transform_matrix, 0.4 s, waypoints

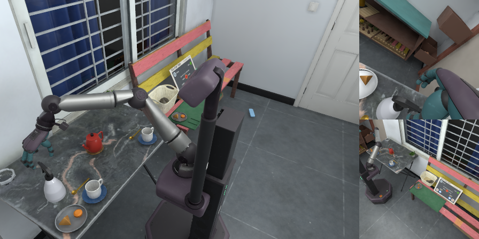R 532 410 985, 0 0 -100, 13 99 0, 66, tips 15 7 124, 24 88 126, 6 88 126, -10 40 66, -22 39 59. Base. Camera -242 782 1771, 33 -71 -62, -88 -46 7
matrix: -0.992 0.129 0.001 0.532 0.129 0.992 0.001 0.410 -0.001 0.001 -1.000 0.985; gripper: 0.066; thumb: 0.015 0.007 0.124; index: 0.024 0.088 0.126; middle: 0.006 0.088 0.126; ring: -0.010 0.040 0.066; little: -0.022 0.039 0.059
base: 0.000 0.000 0.000

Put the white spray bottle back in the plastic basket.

matrix: -0.992 0.129 0.002 0.530 0.129 0.992 0.002 0.409 -0.002 0.002 -1.000 0.928; gripper: 0.048; thumb: 0.015 0.011 0.124; index: 0.023 0.083 0.126; middle: 0.006 0.082 0.126; ring: -0.010 0.041 0.065; little: -0.021 0.039 0.060
